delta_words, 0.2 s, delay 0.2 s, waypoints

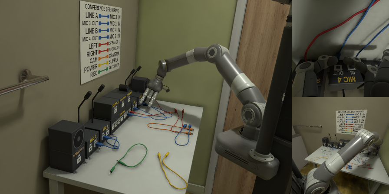R 50 543 1588, -35 94 -2, -20 -10 -97, 15, tips 0 -20 157, 30 124 158, 0 18 161, -30 120 161. Camera 574, 2 30 95, 100 -7 0

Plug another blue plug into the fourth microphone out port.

R right 5 up 2 near 2 tipaway 0 close 1t500500500i500499501m500500500r500505495
